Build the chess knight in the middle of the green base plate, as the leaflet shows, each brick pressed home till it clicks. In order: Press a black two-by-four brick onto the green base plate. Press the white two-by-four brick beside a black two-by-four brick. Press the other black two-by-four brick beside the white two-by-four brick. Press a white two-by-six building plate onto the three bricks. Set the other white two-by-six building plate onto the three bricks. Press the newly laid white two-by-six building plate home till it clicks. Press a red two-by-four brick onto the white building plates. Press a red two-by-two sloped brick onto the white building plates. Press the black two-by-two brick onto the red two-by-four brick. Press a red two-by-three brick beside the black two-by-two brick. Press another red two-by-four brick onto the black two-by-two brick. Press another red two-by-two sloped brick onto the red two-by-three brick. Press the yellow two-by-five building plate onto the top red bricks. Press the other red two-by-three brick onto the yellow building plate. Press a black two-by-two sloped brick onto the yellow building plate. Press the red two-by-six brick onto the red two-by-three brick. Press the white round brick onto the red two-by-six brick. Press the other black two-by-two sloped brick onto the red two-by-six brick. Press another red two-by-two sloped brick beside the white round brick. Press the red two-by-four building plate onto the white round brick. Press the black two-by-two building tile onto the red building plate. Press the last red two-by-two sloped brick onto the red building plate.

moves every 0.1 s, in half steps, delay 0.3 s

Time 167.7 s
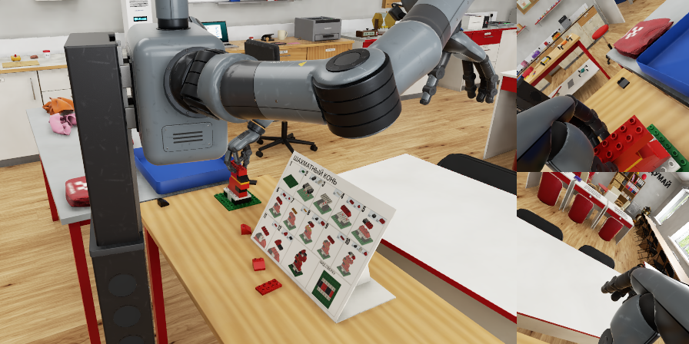C523 R595557473500600500595500530096t517487622i529606623m506607625r482607621e531534392 L482655616500600499589500546025t516476623i525434624m506435624r486458556e447547623

L500500500i500499500m500499500
L500498500t500501500i500498500m500498500
L500488500t500501500i500498500m500498500
L500476500t500502500i500497500m500498500
L504464501t500507500i501492500m500491500r500501504
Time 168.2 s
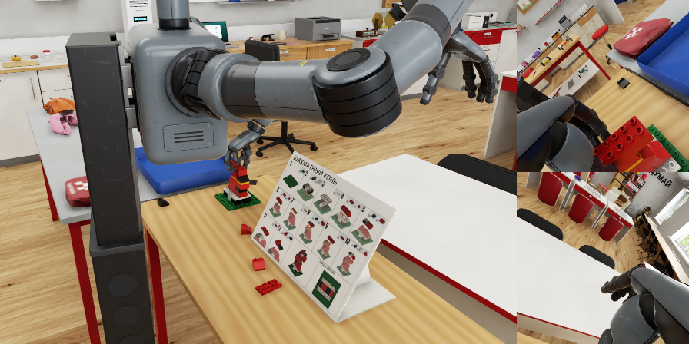C523 R596557474500600500595500530096t517487622i529606623m506607625r482607621e531534392 L482655616500600498589500545029t516479623i525433625m506433625r486458556e447547623

L508458499500498500500t500511500i501487500m500486500r500502506
L525460498500486500500i501488500m500486500r500502508
L545466497500472500500i501492500
L569476499500460502500r500500504
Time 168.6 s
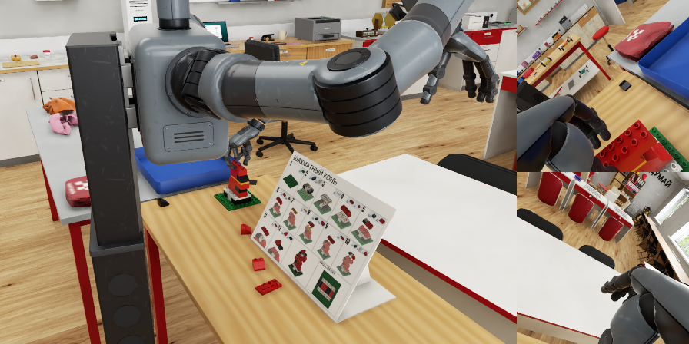C523 R596557474500600500595500530096t517487622i529606623m506607625r482607621e531534392 L483649617500600499589500546040t516483623i526426625m506427625r487459558e445543622

L585490501500450502500
L591514502500444500500
L593538503502440500500r500500501
L589562500502438500500
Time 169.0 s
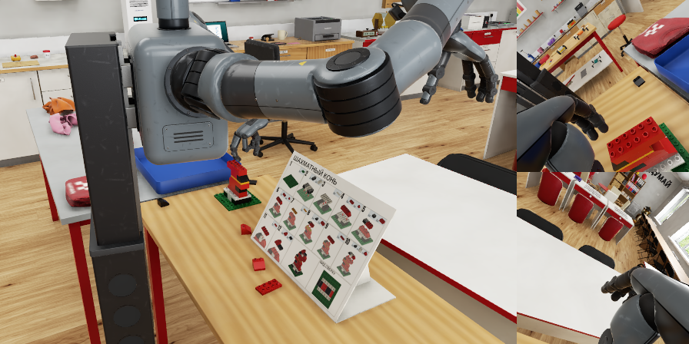C523 R595557474500600500595500530096t517487622i529606623m506607625r482607621e531534392 L494642616500600499576501565058t516490623i527416625m506416625r487460566e449545623

L583580497500434500500e551568484
L575586498502436500500
L567584496504440499500
L556574495502450498500
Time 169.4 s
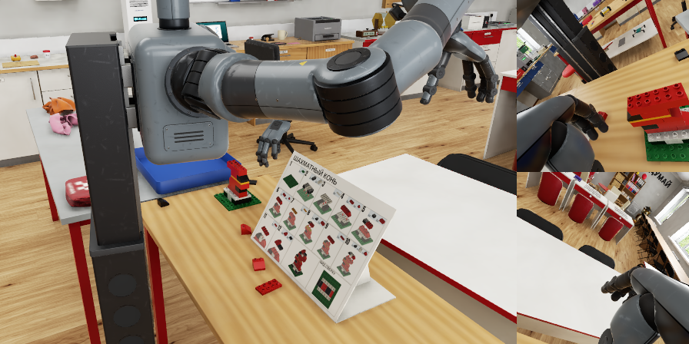C523 R596557474500600500595500530096t517487622i529606623m506607625r482607621e531534392 L514652616499600499539501592058t516491623i527416625m506416625r487460567e461559620

L541562494502460498500
L529548496502472498500
L516536499502482498500
L508520499
